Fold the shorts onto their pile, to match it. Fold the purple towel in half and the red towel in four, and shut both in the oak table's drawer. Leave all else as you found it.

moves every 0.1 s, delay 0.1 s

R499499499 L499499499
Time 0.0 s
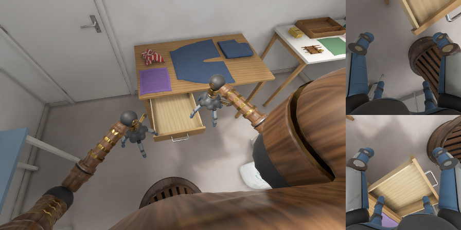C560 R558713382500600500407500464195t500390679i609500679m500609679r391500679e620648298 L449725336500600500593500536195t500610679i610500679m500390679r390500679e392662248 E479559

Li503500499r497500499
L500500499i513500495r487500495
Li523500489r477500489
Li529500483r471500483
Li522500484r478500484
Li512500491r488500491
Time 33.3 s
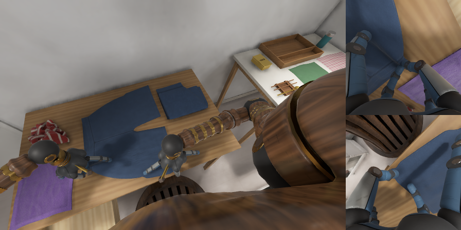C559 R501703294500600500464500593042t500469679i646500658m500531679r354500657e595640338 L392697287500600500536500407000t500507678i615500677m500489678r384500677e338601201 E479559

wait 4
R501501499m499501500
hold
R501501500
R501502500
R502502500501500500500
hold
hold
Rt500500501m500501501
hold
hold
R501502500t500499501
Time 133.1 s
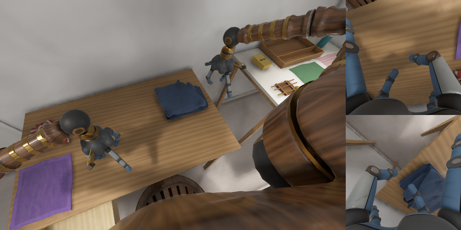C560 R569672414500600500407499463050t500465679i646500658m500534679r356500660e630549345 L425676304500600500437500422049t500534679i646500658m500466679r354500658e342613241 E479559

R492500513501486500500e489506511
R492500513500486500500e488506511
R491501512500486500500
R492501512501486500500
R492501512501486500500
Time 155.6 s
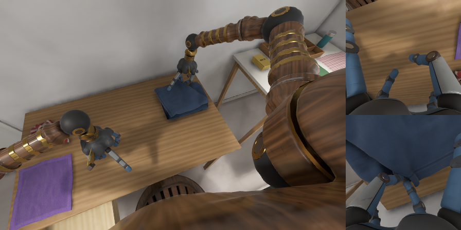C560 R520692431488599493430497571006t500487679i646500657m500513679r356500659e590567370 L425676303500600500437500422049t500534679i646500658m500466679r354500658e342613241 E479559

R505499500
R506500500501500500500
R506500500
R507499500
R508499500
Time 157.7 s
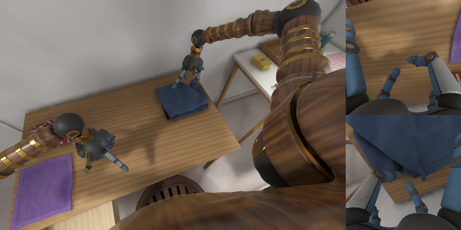C560 R529684430491599495431497572031t500474679i646500657m500524678r356500659e597561368 L419676301500600500444501417034t500528677i644500659m500474676r356500659e341612234 E479559

R491484484501502498500 L469501485500490501500t500498500i500500501m500503500r501500501
R488490480500502499500 L467501485500490501500t500505503i502500498m500492504r499500499
R484491477500502499500 L466500485500489500500r499500498
R480492473500502499500e489485502 L465500484500489500500r496500496
R477493468500502499500 L464501483500489500500r495500496
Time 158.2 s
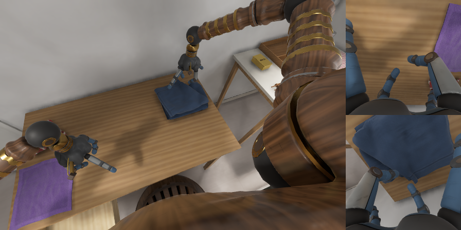C560 R522676420494600497434498575042t500470679i646500657m500531678r356500659e596549367 L401676293500600501461501408039t500530679i645500658m500471678r358500661e339609212 E479559

R474493466500502499500 L463502483500489500500
R472494464500502499500e492500503 L463501484500489501500r497500497
R469494462500502499500e490502504 L464501484500489501500
R468495461500502499500e480497506 L465501484500489500500
R466495460501501499500e473494507 L466501484500489500500
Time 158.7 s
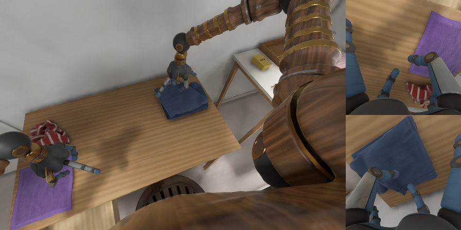C560 R507673401496600498437499578042t500470679i646500657m500531678r356500659e590543369 L381677285500600501482501402041t500530679i646500657m500470679r354500658e341604190 E479559

R464496459500501499500e471494507 L466502484500489501500
R464497459500502499500e469496507 L468502485500490501500
R465497459500502499500e467498507 L469502486499490500500
R466498459500502499500e466498506 L471501487500489500500
R467498461500502500500e465501505 L473501487500489501500
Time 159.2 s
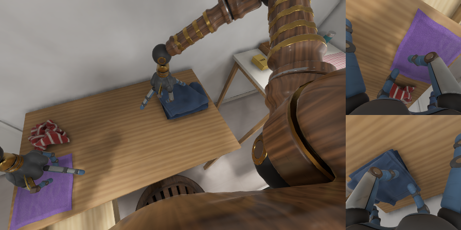C560 R487671379499600499440500580042t500470679i646500657m500531678r356500659e574539372 L363679277501600500502500400041t500530679i646500657m500470679r354500657e347601175 E479559

R467499462500502500500e464502504 L476501488500489501500
R468499464500501499500e462502503 L479501489500489501500
R470499465500501499500e463504502 L481502490500492501500
R471499467e466505501 L482502491500495501500
R472500467e468508501 L482501491500495500500
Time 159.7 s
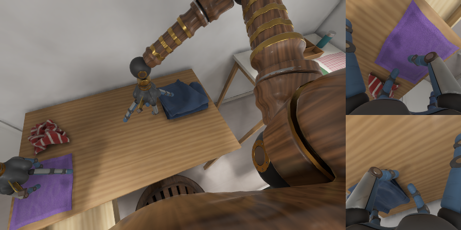C560 R469671359501600500443500582042t500470679i646500657m500531678r356500659e554539374 L350680271500600500520500402041t500530679i646500657m500470679r354500657e351601167 E479559

R472501466500500501500e466508500 L482501491500495500500e500493495
R472501466500501501500e464508498 L483501491500496501500e497487497
R472501466e464509496 L484501491500496501500e495482498
R471502466e463510495 L483502491500496500500e495482498
R471502466e462510493 L484502492500496500500e495483499
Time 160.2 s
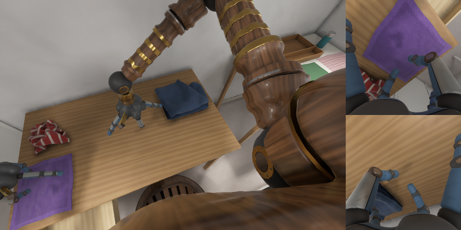C559 R453672341500600500444500583042t500470679i646500657m500531678r356500659e535542373 L340681267500600500529500404041t500530679i646500657m500470679r354500657e351595164 E479559

R471502466500501500500e462510492 L485502492500496500500e496485499
R472503466e462511490 L485501492500496501500e497487500
R472504465e462512489 L485501492500496501500e497488500
R471504466e463512487 L487502493501496500500e498491501
R471504467500500501500e463512485 L487502493500496500500e498493500
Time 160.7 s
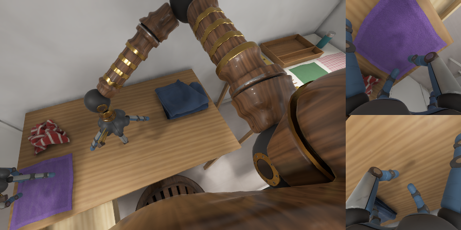C559 R437674322501600500444500583042t500470679i646500657m500531678r356500659e514548368 L331683263500600500536500407041t500530679i646500657m500470679r354500657e350587163 E479559

R470504467500501501500e464512484 L488502493500496500500e498495501
R470504468e464513482 L489502493500496500500e499497501
R470504469e465513481 L489502494500496501500e499496500
R470505470e466514479 L490502495500496501500e499498501
R469506471500501501500e467514478 L491503495500496500500e499499501
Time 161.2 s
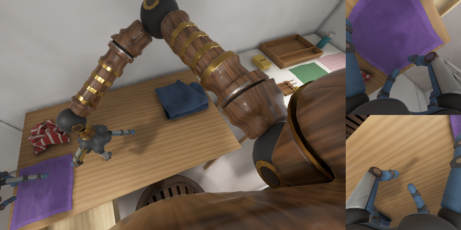C559 R420677305501600500445500584042t500470679i646500657m500531678r356500659e495554359 L324685259500600500543500410041t500530679i646500657m500470679r354500657e349584163 E479559

R468506472e468515477 L492503495500496500500e499500501
R468506472e469515475 L493503496500496501500e499500501
R468506473e470515474 L496503497500496500500e498498502
R467506475500501501500e471515473 L497503497500496500500e496493504
R466506477e472516471 L497504498500496500500e496493504
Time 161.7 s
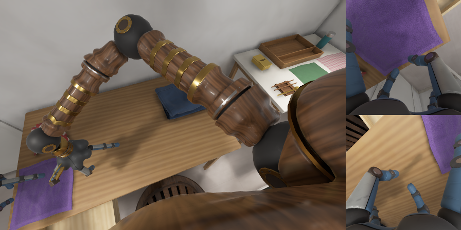C559 R401681290501600500446500584042t500470679i646500657m500531678r356500659e477561346 L320687257500600500550500413041t500530679i646500657m500470679r354500657e349583163 E479559

R465507478e473518469 L498504499e495493506
R461509479e473520465 L499504498500499500500e495493506
R458511479e472522461 L499504498e495493507
R459513482e474524459 L500505499e495493506
R463516485e478525460 L500507499e495497508
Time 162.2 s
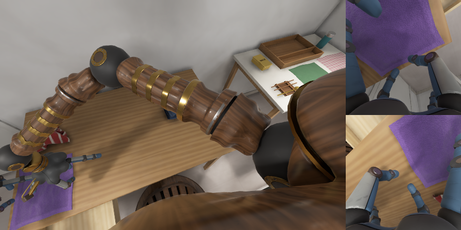C559 R379686278501600500447501585042t500470679i646500657m500531678r356500659e463571328 L319691257500600500553500415041t500530679i646500657m500470679r354500657e347578165 E479559

R473519491e484524467 L500510499e497502506
R484521495e491522476 L501513500
R492520499e494520483 L502514500
R496517500e496517487 L502513500
R499510501e498509492 L501507499
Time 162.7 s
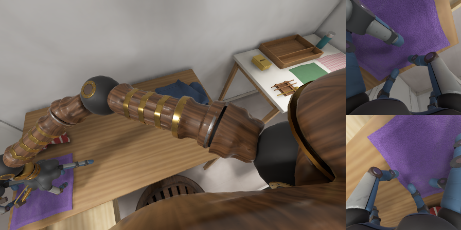C559 R368697275501600500447500585042t500470679i646500657m500531678r356500659e455582313 L318698257501600500553500415041t500530679i646500657m500470679r354500657e346579168 E479559

hold
L502499500
hold
hold
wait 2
R503499500 L502498500
